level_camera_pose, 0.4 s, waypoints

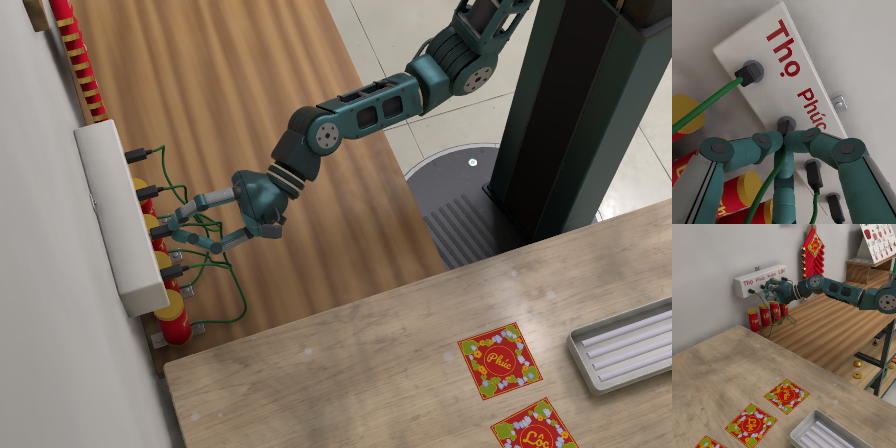R -221 1266 674, -94 4 -34, -31 -50 81, 4, tips 0 -10 151, 8 5 150, -10 6 151. Base. Camera 1479, 0 88 47, 100 0 0
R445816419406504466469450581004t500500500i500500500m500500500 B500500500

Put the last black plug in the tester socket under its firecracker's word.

R444816418406503466469450581000t500511494i488493492m514492491
